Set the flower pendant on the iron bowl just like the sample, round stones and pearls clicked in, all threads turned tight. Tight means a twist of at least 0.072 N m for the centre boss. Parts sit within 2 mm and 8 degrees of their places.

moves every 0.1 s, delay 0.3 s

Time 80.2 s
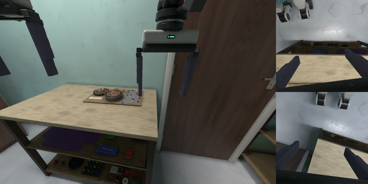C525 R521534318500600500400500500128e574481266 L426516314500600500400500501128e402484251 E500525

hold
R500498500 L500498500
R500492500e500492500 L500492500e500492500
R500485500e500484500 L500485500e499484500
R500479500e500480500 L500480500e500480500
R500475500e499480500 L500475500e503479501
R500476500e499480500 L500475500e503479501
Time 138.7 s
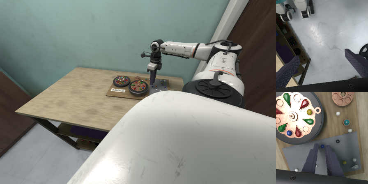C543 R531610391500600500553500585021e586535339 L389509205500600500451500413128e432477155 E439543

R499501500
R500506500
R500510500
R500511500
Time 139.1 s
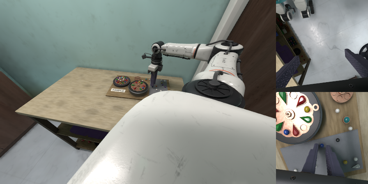C543 R532611391500600500553500585021e586535339 L389509205500600500451500413128e432477155 E439543

R500510500
R500506500
R500503500500500500488
hold
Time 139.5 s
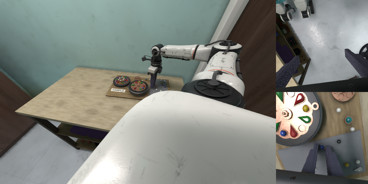C543 R532615391500600500553500585021e585535339 L389509205500600500451500413128e432477155 E439543

hold
hold
hold
R501500500500500500497
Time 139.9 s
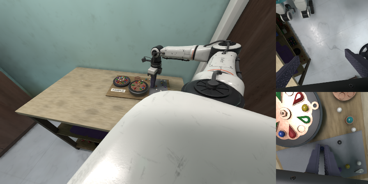C543 R531616391500600500553500585012e585535340 L389509205500600500451500413128e432477155 E439543

hold
R500500500
hold
R500498500
R500492500
R498485499500502500500
R489475497500510500500
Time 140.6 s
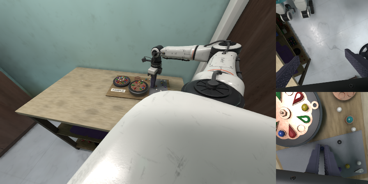C543 R532616391500600500553500585012e585535340 L389509205500600500451500413128e432477155 E439543

R479470495500521500500
R469478493500532500500
R464489491500537499500
R470496493499531499500
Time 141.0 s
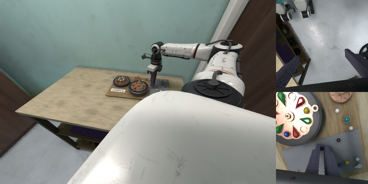C543 R528607390500600500562500578012e584535340 L389509205500600500451500413128e432477155 E439543

R480499496500521500500
R490499498500510501500
hold
R500500500
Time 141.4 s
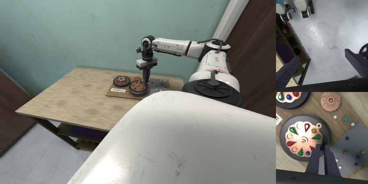C543 R515603387501600500591500541012e577536345 L389509205500600500451500413128e432477155 E439543

R500501500500500500500
hold
hold
R501504500
R501508500
